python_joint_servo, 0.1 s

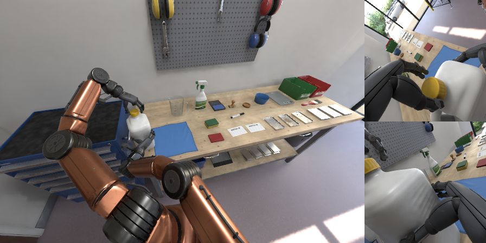R joints -60 98 31 62 38 -80 30, 321 478 147, 50 85 -14, 86 -51 0, 81, tips 13 -20 98, 18 97 99, 3 98 100, -11 97 99. L joints -88 -63 -68 70 -55 98 -63, 355 528 272, 1 0 -100, -60 80 -1, 58, tips 13 -5 105, 20 -76 106, 5 -76 105, -8 -34 55. Torso joints 206. Camera 51 42 698, 61 37 -70, 52 -86 0
right.servo_j([-1.045, 1.717, 0.536, 1.075, 0.671, -1.399, 0.528])
right.gripper.move(0.081)
right.move_thumb(0.013, -0.020, 0.098)
right.move_index(0.018, 0.097, 0.099)
right.move_middle(0.003, 0.098, 0.100)
right.move_ring(-0.011, 0.097, 0.099)
left.servo_j([-1.538, -1.099, -1.184, 1.227, -0.954, 1.711, -1.105])
left.gripper.move(0.058)
left.move_thumb(0.013, -0.005, 0.105)
left.move_index(0.020, -0.076, 0.106)
left.move_middle(0.005, -0.076, 0.105)
left.move_ring(-0.008, -0.034, 0.055)
torso.move(0.206)

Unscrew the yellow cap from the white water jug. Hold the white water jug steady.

right.servo_j([-1.044, 1.716, 0.536, 1.079, 0.666, -1.393, 0.531])
right.move_thumb(0.011, 0.001, 0.105)
right.move_index(0.017, 0.078, 0.105)
right.move_middle(0.003, 0.089, 0.102)
right.move_ring(-0.010, 0.089, 0.101)
left.servo_j([-1.536, -1.098, -1.184, 1.228, -0.956, 1.709, -1.103])
left.gripper.move(0.063)
left.move_thumb(0.013, -0.002, 0.105)
left.move_index(0.020, -0.077, 0.105)
left.move_middle(0.005, -0.077, 0.105)
left.move_ring(-0.008, -0.034, 0.056)
